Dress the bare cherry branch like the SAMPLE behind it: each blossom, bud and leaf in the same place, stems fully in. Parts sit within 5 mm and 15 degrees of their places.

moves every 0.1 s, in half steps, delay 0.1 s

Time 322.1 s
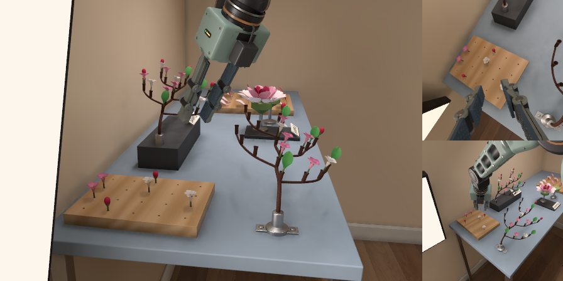C518 R490544425463588530576511564035e585441373

R417542500504462496500
R418544501506462494500
R419546502506460494500
R421550501506462497500
R424556501503462497500
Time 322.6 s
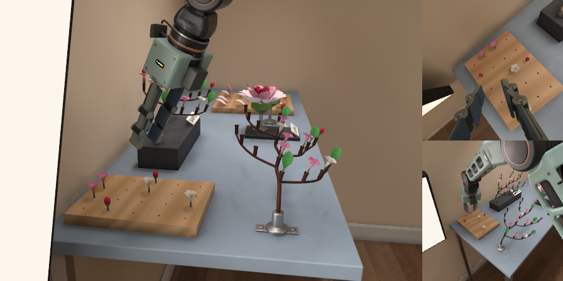C518 R468556425459589519550504587035e568454385

R431564499504462496500
R439574502504462496500
R456574499504468496500
R475566500503482500500
R490546499501492501500
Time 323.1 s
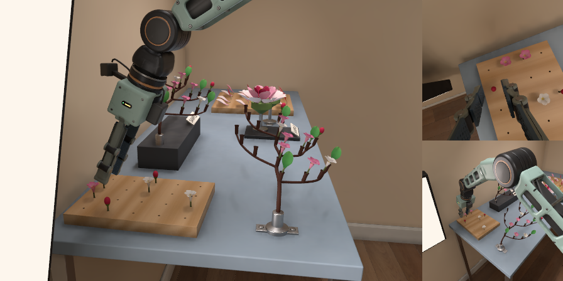C518 R452574425459591509521500598035e556472396

R497522500501496501500
hold
R501500499
hold
R500504500
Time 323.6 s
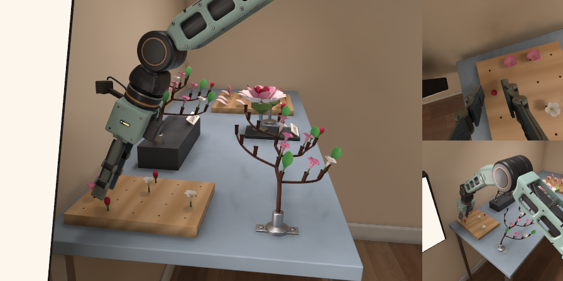C518 R451578425458590508518499598035e555474397

R501512499
R501522499
R500528500
R500528500
R500520500
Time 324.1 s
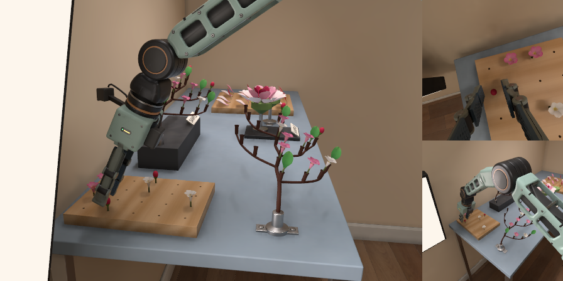C518 R451583425458590508518499598035e554476397

R500514500
R500506500
hold
hold
hold
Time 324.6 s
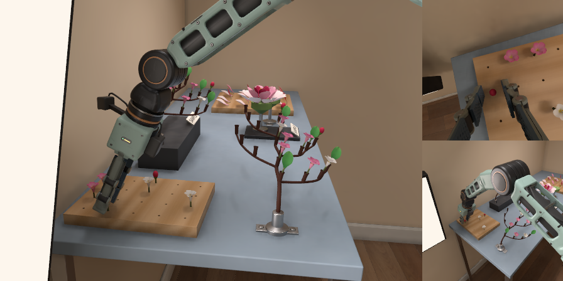C518 R451586425458590509518499598035e553477398

R500500500500500500474
hold
hold
hold
hold
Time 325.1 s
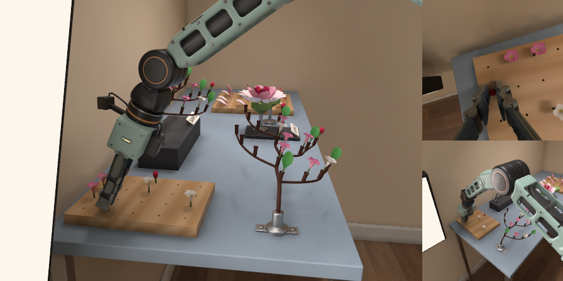C518 R451586425458590509518499598010e553477398

hold
R500496500
R500478500
R503458500
R511436506499506499500
R521424515497514497500
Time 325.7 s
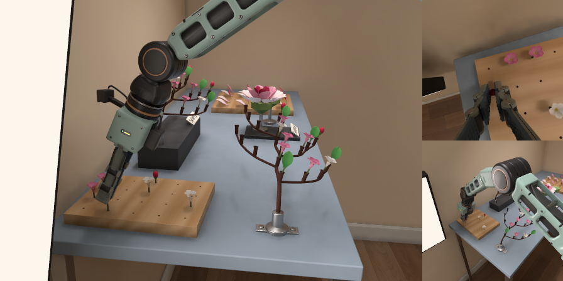C518 R452579425458590509519499598010e556472397

R533418526494526497500
R544426535493534496500
R551430545493536496500
R554438550493538496500
R556452560491538494500
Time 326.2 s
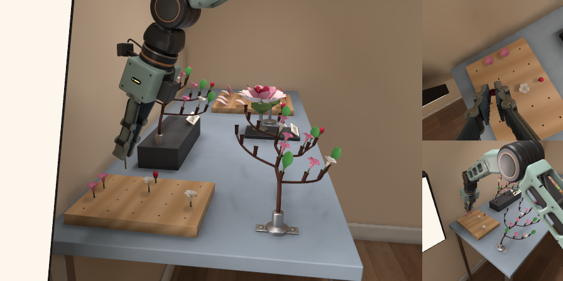C518 R463559434464592514545504589010e564460394

R556462566493538493500
R557474573494538494500
R557482576493536496500
R559488577493536496500
R559490577493538496500
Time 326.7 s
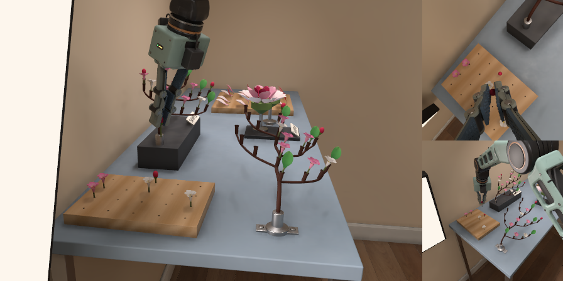C518 R478551453474595519573507568010e569456397

R560492573493538496500
R562492574494538494500
R563490573494536494500
R564488574494538494500
R564488571493538496500
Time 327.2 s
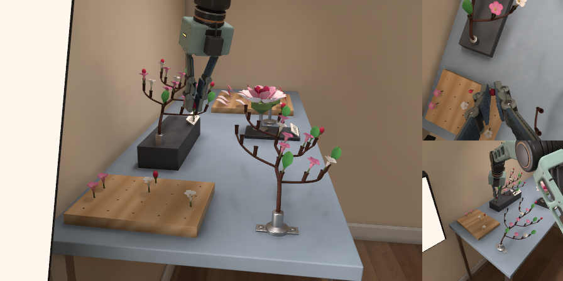C518 R495548473485597520593506537010e570458404

R564490571493538496500
R566488570493536496500
R566488570493536496500
R567490571494536494500
R564492569494534494500
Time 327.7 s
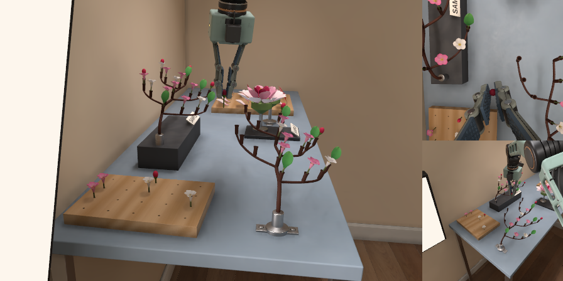C518 R513544493496599516600504502010e572462415

R556496557497524497500
R546498545499514499500
R526500522
hold
hold
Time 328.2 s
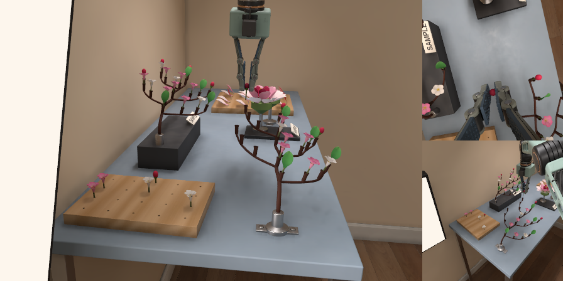C518 R525544505500599514599502486010e574465422

hold
R500506500
R501514499
R501522496
R499526493
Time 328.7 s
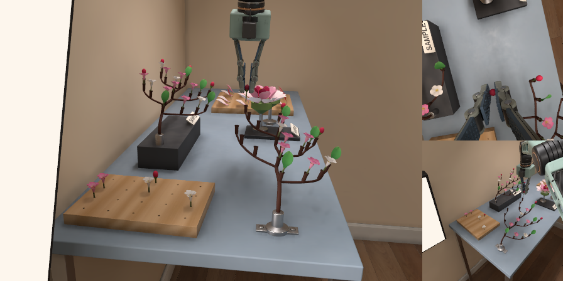C518 R525547504501599514599501486010e573465421

R497524494
R497520494
R499512496
hold
hold
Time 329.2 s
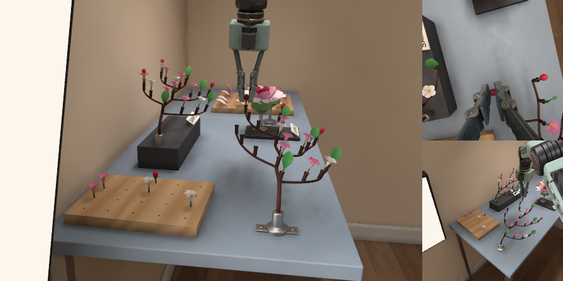C518 R525551503500599515599502486010e572465421

R500502500499500501524
hold
hold
hold
hold
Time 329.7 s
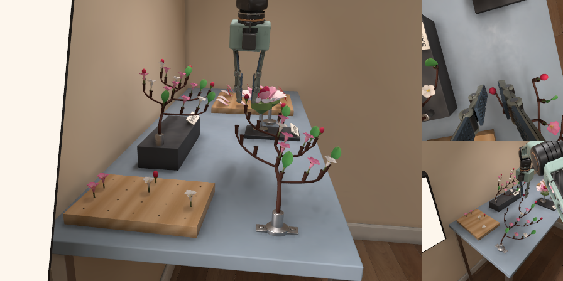C518 R525551503500599514599502486035e573465421

hold
R500490503
R500470506
R493448501501494499500
R479432490501484499500
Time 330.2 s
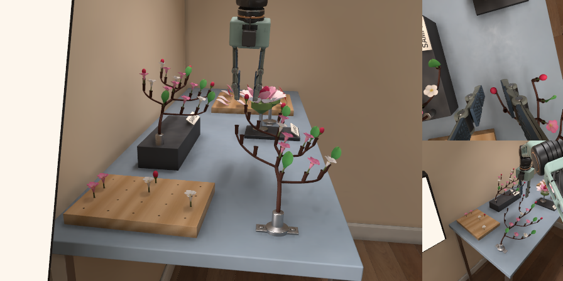C518 R525546504500599514599502487035e573465421

R464430476500474500500
R454440464500466500500
R446458455501464499500
R437476450501464499500
R436494446500464500500
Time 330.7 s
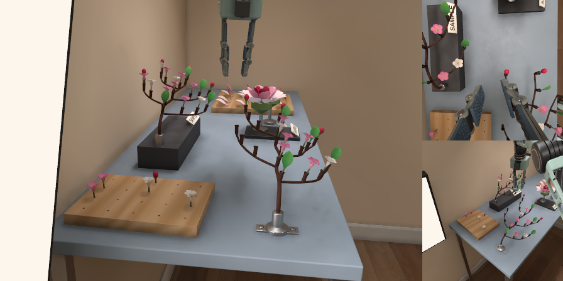C518 R513531495496599515599501515035e572463418

R437508444500462500500
R441518446501464501500
R440526444501464501500
R441528446500464500500
R444534445500464500500
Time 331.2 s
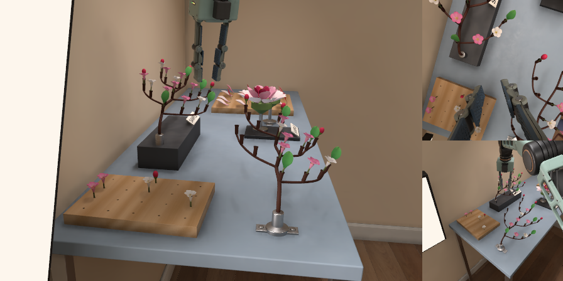C518 R496535480491599513588501548035e568464412

R446538447501464501500
R448540447501464501500
R450544448501464499500
R450548448501462499500
R454552450501464501500
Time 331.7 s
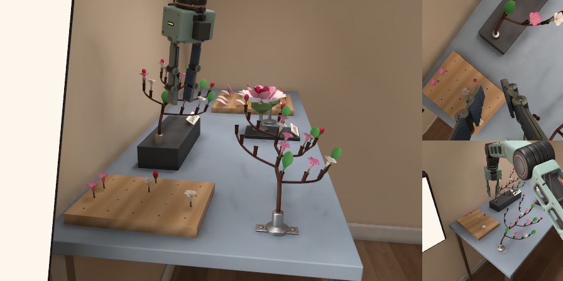C518 R480547464487599510563500578035e562469409

R460552450501464501500
R464556451500464500500
R464562454500464500500
R468568458501464501500
R474574461501464501500
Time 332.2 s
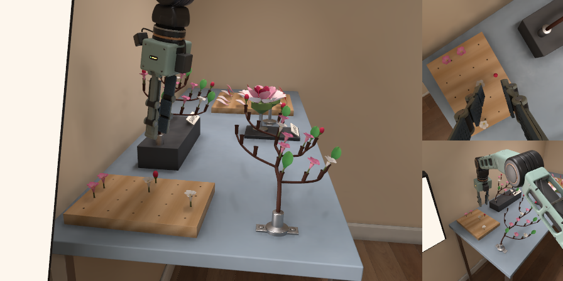C518 R470563451484598506533499594035e558475407

R483572469500470500500
R488562483500482500500
R496540493500492500500
R500518497
hold
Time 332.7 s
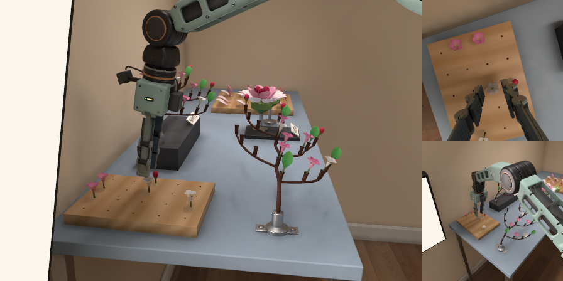C518 R468577446484599504518499598035e555481407

hold
hold
R500508500
R500516500
R499524499
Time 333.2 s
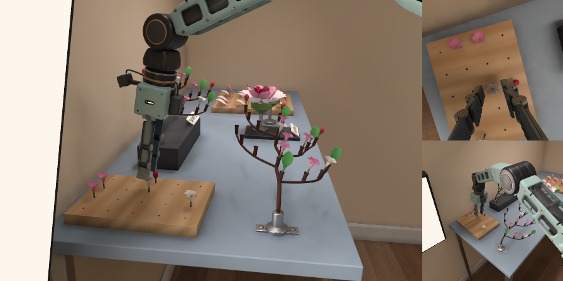C518 R468579446483599504518499598035e554481407

R500528500
R501524499
R500516500
R500508500
hold
